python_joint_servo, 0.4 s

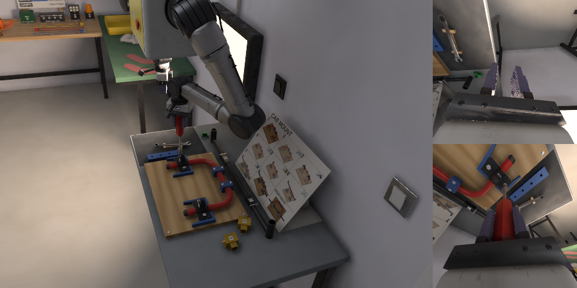R joints 29 16 -117 125 19 -97 -116, 54 -23 223, 0 0 -100, -83 56 0, 29. L joints -29 69 -52 132 8 -60 58, 62 321 207, 0 0 -100, 26 96 -1, 28. Torso joints 705. Base. Camera -266 -1189 993, 31 75 -58, 94 -35 6
right.servo_j([0.511, 0.279, -2.040, 2.181, 0.334, -1.697, -2.029])
right.gripper.move(0.029)
left.servo_j([-0.512, 1.212, -0.902, 2.303, 0.145, -1.047, 1.011])
left.gripper.move(0.028)
torso.move(0.705)
base.move(0.000, 0.000, 0.000)

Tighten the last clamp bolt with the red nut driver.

right.servo_j([0.613, 0.219, -2.135, 2.208, 0.404, -1.676, -2.292])
right.gripper.move(0.000)
left.servo_j([-0.512, 1.212, -0.902, 2.303, 0.145, -1.046, 1.011])
